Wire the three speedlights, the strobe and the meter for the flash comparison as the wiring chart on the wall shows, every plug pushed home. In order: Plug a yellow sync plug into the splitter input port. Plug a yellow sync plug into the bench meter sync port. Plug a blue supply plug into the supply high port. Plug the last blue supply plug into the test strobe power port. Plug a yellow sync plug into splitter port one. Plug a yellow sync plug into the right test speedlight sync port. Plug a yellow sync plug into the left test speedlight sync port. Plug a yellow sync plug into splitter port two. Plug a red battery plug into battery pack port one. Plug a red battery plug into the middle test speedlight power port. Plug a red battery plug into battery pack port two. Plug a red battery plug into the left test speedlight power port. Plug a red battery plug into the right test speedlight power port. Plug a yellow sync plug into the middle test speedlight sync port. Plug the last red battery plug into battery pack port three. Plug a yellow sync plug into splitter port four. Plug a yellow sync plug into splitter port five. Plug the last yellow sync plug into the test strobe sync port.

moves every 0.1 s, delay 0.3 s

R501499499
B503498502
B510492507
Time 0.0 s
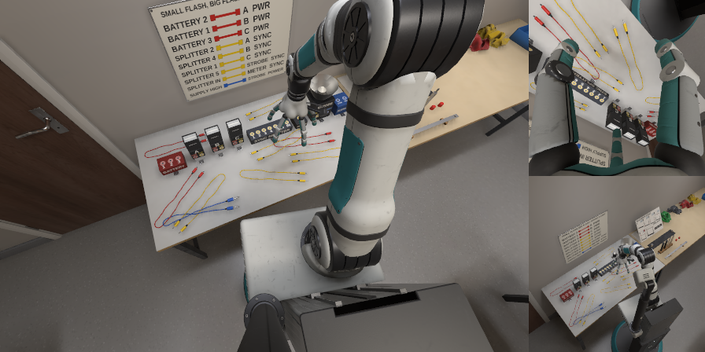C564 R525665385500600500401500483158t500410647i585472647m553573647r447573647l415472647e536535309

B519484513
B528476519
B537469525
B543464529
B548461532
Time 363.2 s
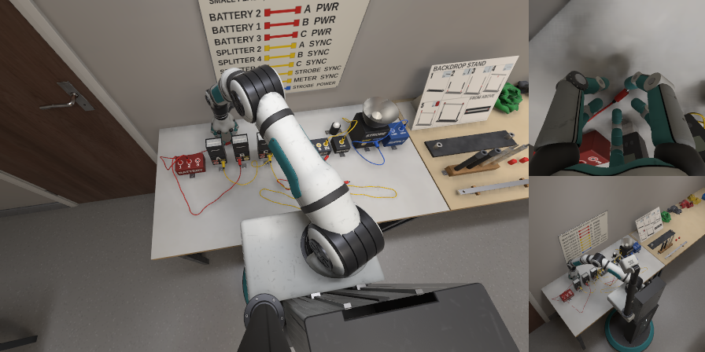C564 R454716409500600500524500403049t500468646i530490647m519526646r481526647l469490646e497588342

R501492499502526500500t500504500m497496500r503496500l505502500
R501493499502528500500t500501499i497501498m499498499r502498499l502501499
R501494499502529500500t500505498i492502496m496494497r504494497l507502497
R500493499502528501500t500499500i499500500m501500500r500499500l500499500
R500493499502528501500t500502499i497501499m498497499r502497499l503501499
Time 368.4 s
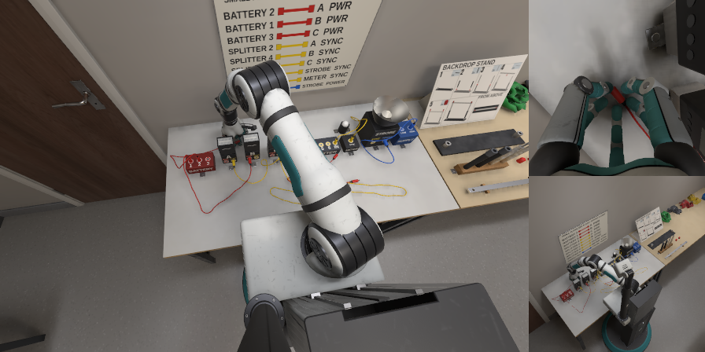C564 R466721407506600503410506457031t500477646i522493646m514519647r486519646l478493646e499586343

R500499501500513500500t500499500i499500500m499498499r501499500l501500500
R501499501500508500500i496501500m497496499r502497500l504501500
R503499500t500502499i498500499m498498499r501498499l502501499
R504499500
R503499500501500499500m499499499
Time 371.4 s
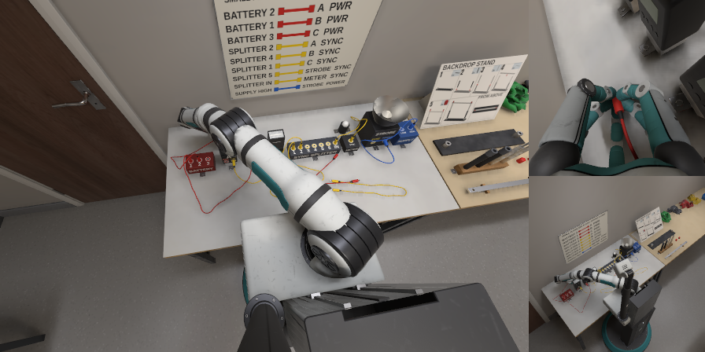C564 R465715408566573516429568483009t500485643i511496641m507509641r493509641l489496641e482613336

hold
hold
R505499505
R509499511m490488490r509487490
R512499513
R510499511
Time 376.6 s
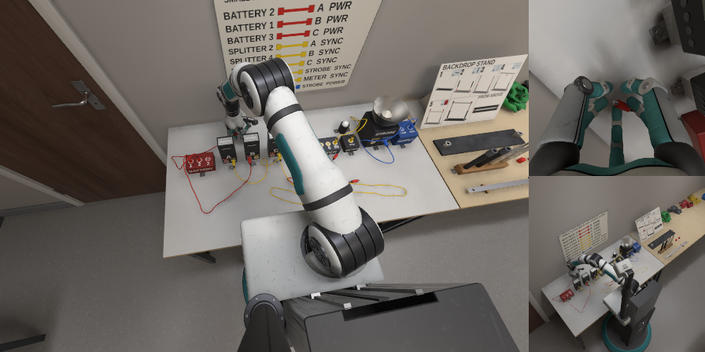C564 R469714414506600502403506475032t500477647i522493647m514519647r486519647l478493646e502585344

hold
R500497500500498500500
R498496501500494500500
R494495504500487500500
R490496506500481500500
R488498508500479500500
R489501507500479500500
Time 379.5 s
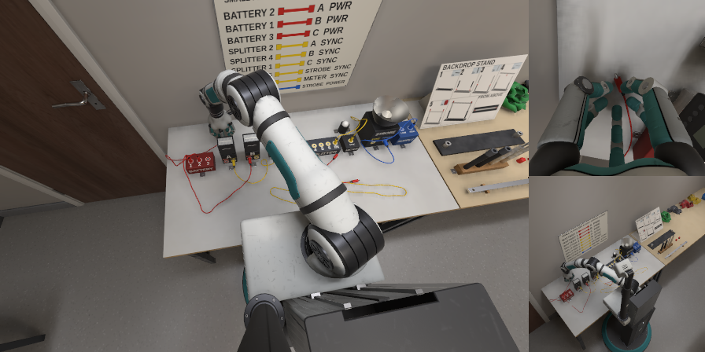C564 R451715414503600506452507412032t500477647i522493647m514519647r486519647l478493646e495590342

hold
R502500500500507500500
R503502500500514500500
R504503500500517501500
R504503500500517501500
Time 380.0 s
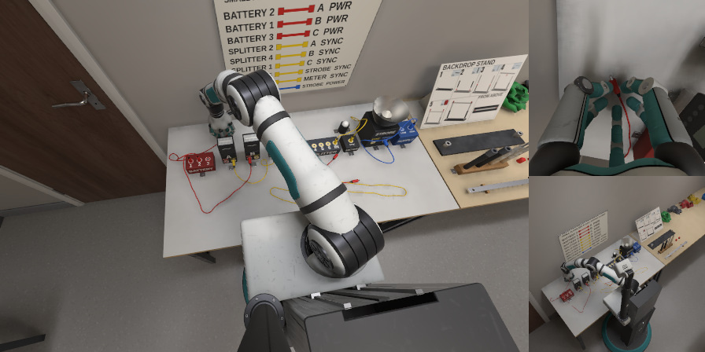C564 R451715414503600506452507412032t500477647i522493647m514519647r486519647l478493646e495590342

R504504500500511500500
R503507500
R502508499
R502508499
R502507500
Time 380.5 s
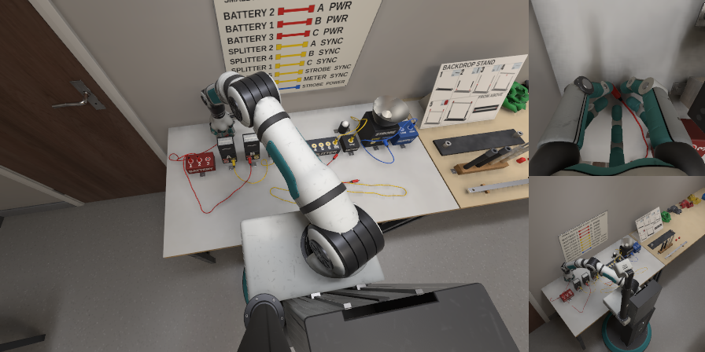C564 R453717414504600505432506427032t500477647i522493647m514519647r486519647l478493646e495592343

R502505500t500502500i498501500m498498500r501498500l501500500
R502502501t500504500i496501500m497496500r500499500l504501500
R503501501t500502499i497501499m498497498r502497499l502501499
R503501501
R503500501t500502499i498501499m498498499r503495498l502501499
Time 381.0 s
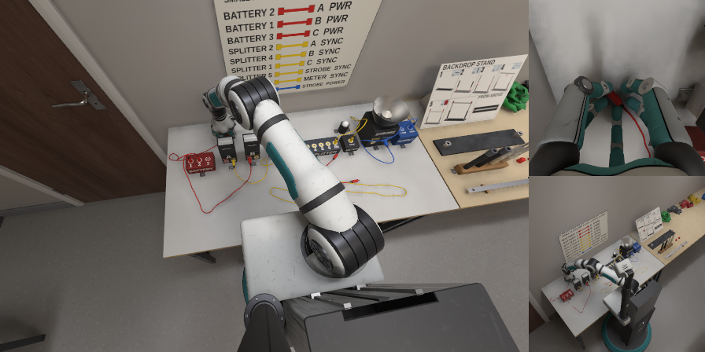C564 R453721414504600504431506428031t500477647i522493647m514519647r486519647l478493646e495596344

R503499501r502496499
R503499501501500499500
R501498499506500494500
R499498497512500489500
R498497496515500486500
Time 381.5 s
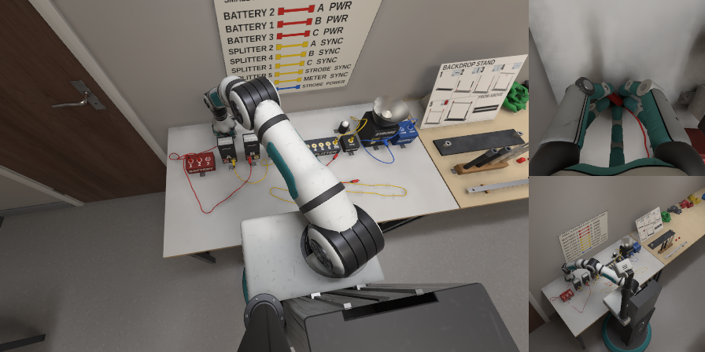C564 R454722415504600505431506428026t500479646i518494646m511515646r487519647l481494645e495596344

R498497495517500484500
R498498496518500483500
R497497496518500483500r501499499
R497497496518500483500
R497498496517500484500
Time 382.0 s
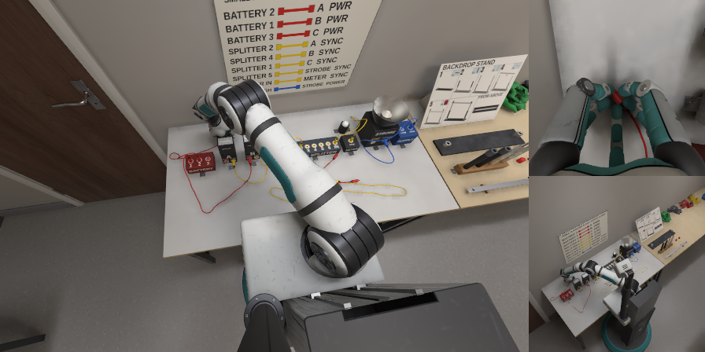C564 R454721415520596521434529431023t500480646i517494645m510515646r488516646l482494645e488595339

R499499497511500490500t500499501i501500501m501501501r500501501l499499501
R500498499i500500501m500499500r500501500
Rt500501500i499500500r501500500l501500500
Rt500500501i500500501m501501501r500500501l500500501
Rt500501500i499500500m500500501r499501501
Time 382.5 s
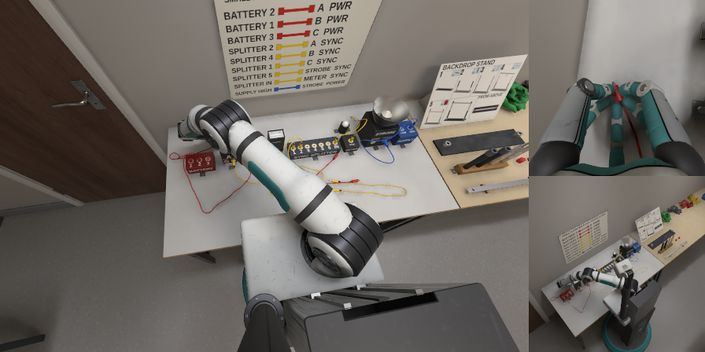C564 R454720414546574548449567446021t500481646i518494646m510515646r489515645l482494645e479603332

Rt500504500i496501500m498497500r501498500l503501500
Rt500505500i495502500m497496500r502496500l505502500
Rt500505500i495502500m497495500l505502500
Rt500505500i495502500m497496500r503496500l505502500
Rt500505500i495502500m496495500r504496500l505502500
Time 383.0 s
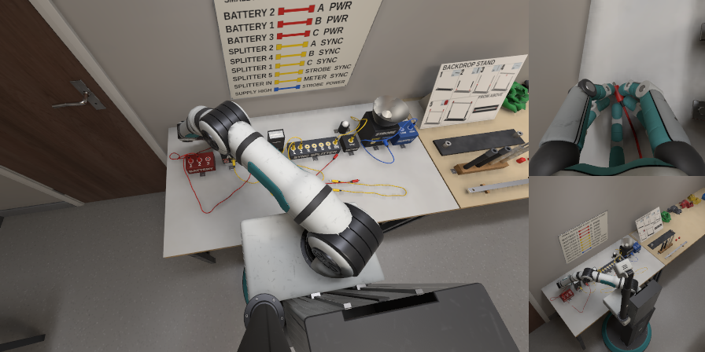C564 R453719414547574549449567446022t500481647i517494647m511515647r489516646l481494647e478603332

Rt500505500i494502500m496495499r504496500l505502500
Rt500506500i493502501m495494500r504496500l506502500
Rt500507499i492502501m494493501r505495499l507502500
Rr506493501l509502501
Rt500506497i491503497m494493496r507491500l510503499
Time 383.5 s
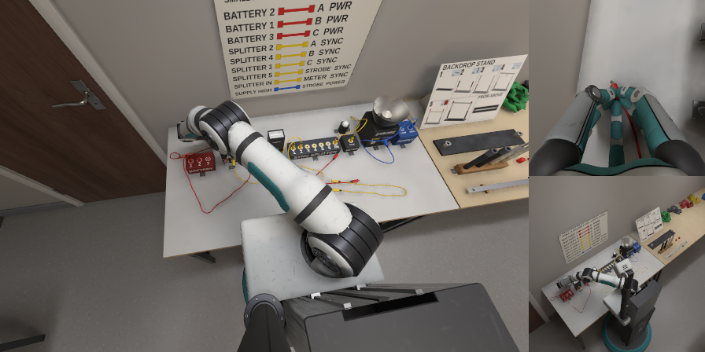C564 R453719414547574549449567446009t500489647i511497648m508510648r491511648l488497648e478603332

Rt500511494i484505492m490487492r508490492l513504491
Rt500513493i483506491m490487492r509489489l516505490
R502495500t500514493i482507491m490487492r509489489l516506490
R501486500t500514493i481508490m490486492r511488490l517506491
R501481499t500514493i479508489m490485491r513487489l519506490
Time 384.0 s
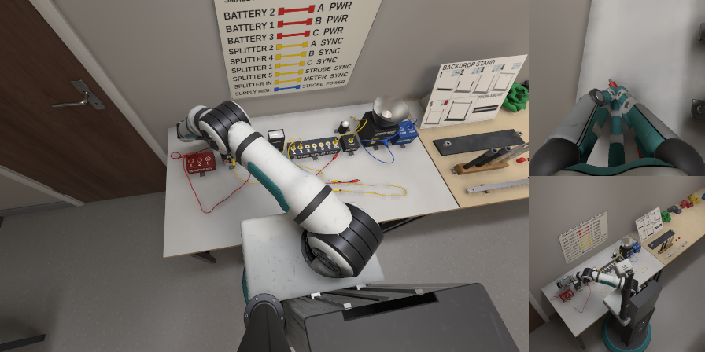C564 R453719414546574549449567446003t500489649i509496652m504506650r493507651l491496652e478603332

R502481498t500515492i478507488m490484490r514485488l520506489
R501487499t500510495i486505493m493489494r511490492l512504493
Rt500507496i490504495m495492496r509493494l509503495
Rm494492495
Rr510492494l509504495
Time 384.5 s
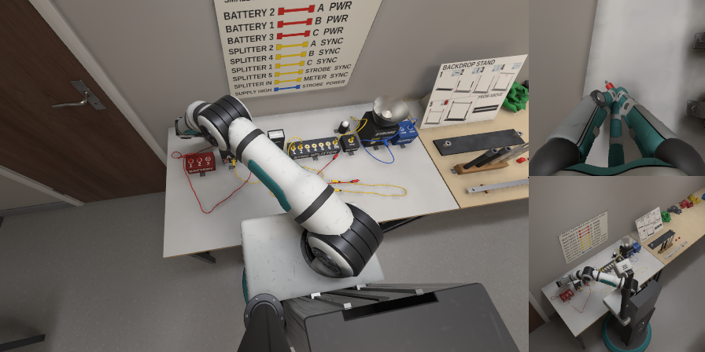C564 R453714414546574549449567446003t500491649i509497651m502506650r491509650l491498651e479598331

R501498499
Rt500506496i490504495
Rm493491494l508504495
R501497499t500506496r511492494
Ri491503494m492492494
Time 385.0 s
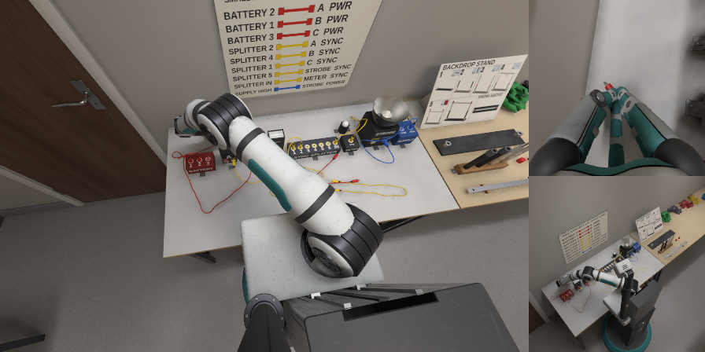C564 R453712414547574549449567446004t500491649i510498652m503507651r491510650l491498651e479597331

hold
Rl507504496
Ri491503495
Rt500505496i492503495l506504496
Rt500497498i499501498m495498498r508498495l499501498
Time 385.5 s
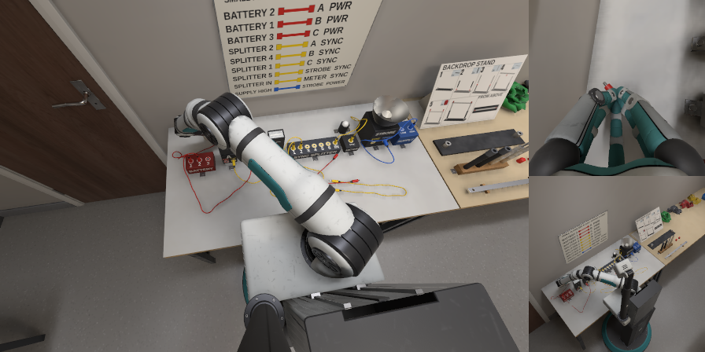C564 R453712414546574549449567446004t500491648i510498651m503507650r491510650l491498650e479596331

Rt500486499i513497499m503508499r501507497l487497498
Rt500480500i521494497m509516498r497512497l479495498
Rt500483500i519495497m509516495r496512497
Rt500491500i511496498m511516495r494510498l489496499
Rm506507498r496504499
Rt500501500i500499500m503502501r498501501l500499500
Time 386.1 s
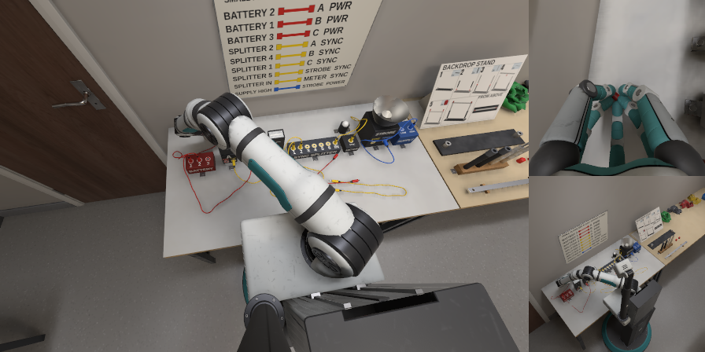C564 R453712414547574549449567446019t500479646i519495649m506512649r491516648l481496648e479597331

Rt500501500r499499501l501499500
Ri498500500m500498501
Rr499499500
Rm501499500l501500500
Ri499500500
Rr499500500
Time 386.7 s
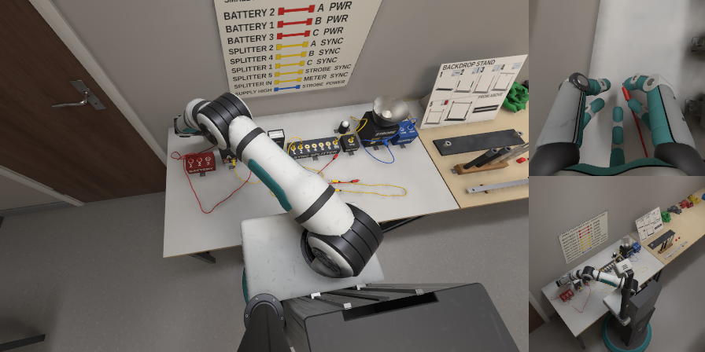C564 R453712414547574549449567446040t500471646i528492647m515523646r485523647l472492647e479597331

Rt500501500
Ri499500500m501500500r499500500l501499500
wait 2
R502498500495502504500t500502500i498500500m499498500r501498500l503501500
R503497501490505509500i498500500
R505497502484507514500t500503499i494501498m497496498r503495498l506502498
R506499501480508519500t500501500i499500500m499499500r501499500l502501500
R507501502479508523500i499500500r501499500l501500500
R507503502481507524500t500503499i496502498m498496498r503496498l505502498
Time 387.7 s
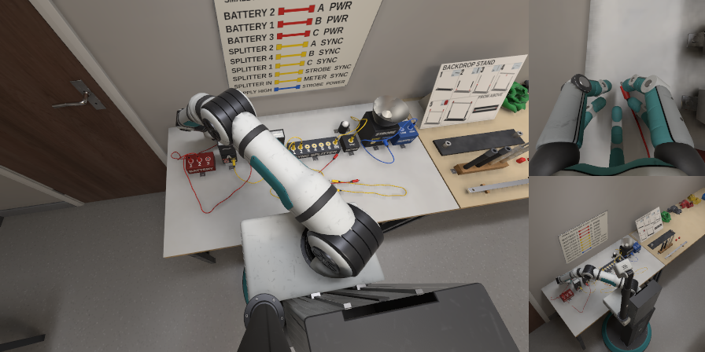C564 R454712414542582539441557443036t500474646i526492647m515521646r485521647l475492647e481595333

R505503502486506521500t500501500i500501500m500500501r500499500l501500500
R504503501491504516500i499501500m500499500r501499500l501501500
R502501499495502509500t500503499i496501498m497496498r503497498l504501498
R502499499t500499500i501499500m500501500r499501500l499500500
R501499499t500502499i498501499m498497499r502498499l503501499
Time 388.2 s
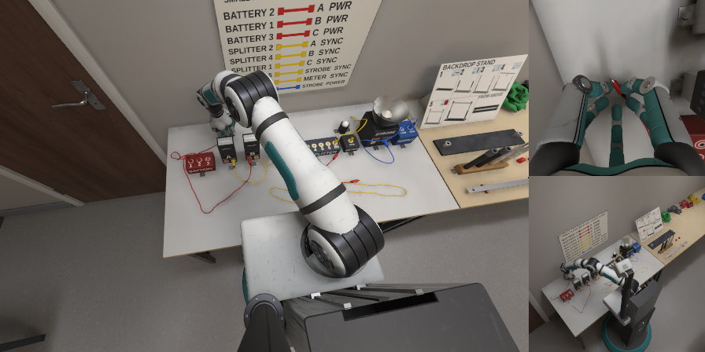C564 R455714414510599507421512440030t500476646i522493645m514519646r487518646l479493646e493591341

Rt500504499i494502498m496495498r503495498l506502498
Rt500507497i491503496m494492496r506492496l510503496
Rt500498501i504499502m502503502r497503502l495498502
Rt500496502i506498503
Ri507498504
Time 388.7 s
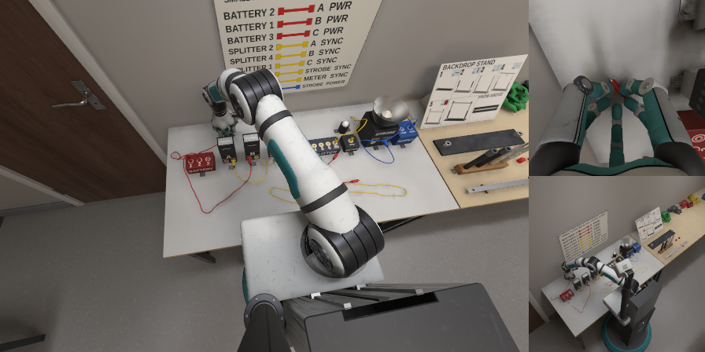C564 R455714414505600504420506441021t500479645i518494644m510514644r490514644l484495644e496590343

hold
hold
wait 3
R503507500500499501500
R504514501
R503515500500499500500
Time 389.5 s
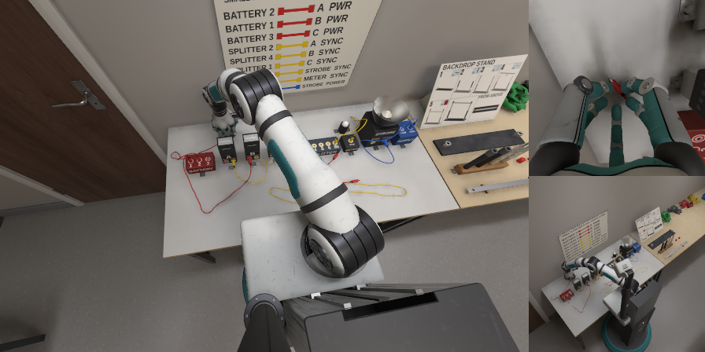C564 R455714414505600504420506441030t500477646i523493647m513518647r486518646l478493646e496590343

R501509500
R501506499
R502504500t500501500i498500500m499499500r501499500l501501500
R503502501t500502500l502501500
R504501501t500501500i497501499m499498499r501499499l502501499
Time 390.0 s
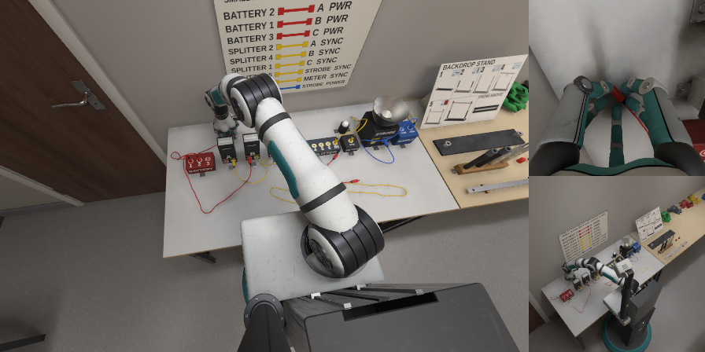C564 R456720415505600503421506440030t500477646i523493647m513518647r486518646l478493646e496595344

Rt500501500i497501499m499498499r502498499l502501499
R503500500m499498499l502500499
hold
R502499500501500499500l501500500
R500498499505500494500m499499500
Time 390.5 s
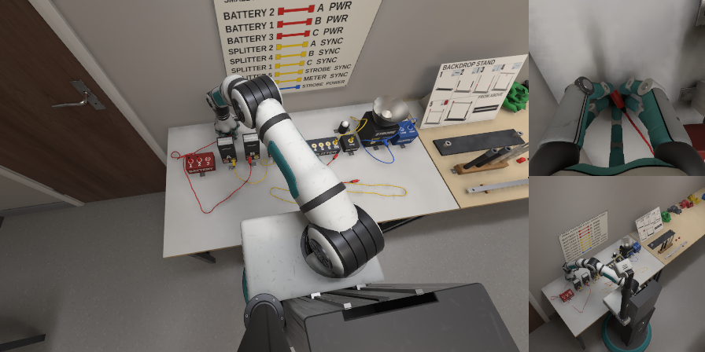C564 R457722416505600504421506440027t500478646i520493646m512517646r487517646l479493646e496596345

R499497498510500488500t500501500
R497496497513500483500
R497496496514500481500i499500500
R497497496515500480500l501501500
R497497497516500480500r501499500
